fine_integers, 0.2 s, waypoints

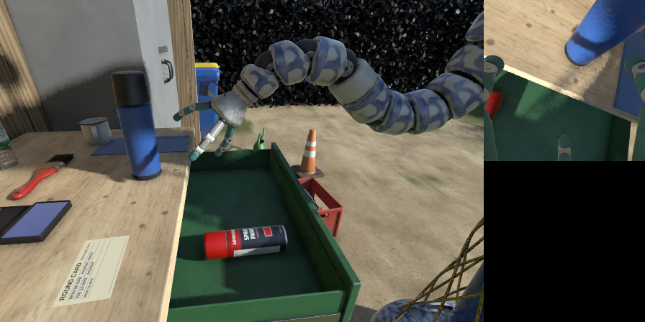R 860 -228 1005, 71 -4 -70, -6 -100 0, 142, tips 0 -81 146, 70 40 146, -70 41 146. Camera 816 344 1236, -10 -89 -45, -99 11 0
86010,-22782,100494,28736,-813,12038,14210,0,-8114,14635,7010,4050,14599,-7043,4087,14611

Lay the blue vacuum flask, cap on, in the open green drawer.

89198,-25957,104577,27227,-906,14960,14130,0,-8156,14637,6992,4025,14609,-7021,4086,14621
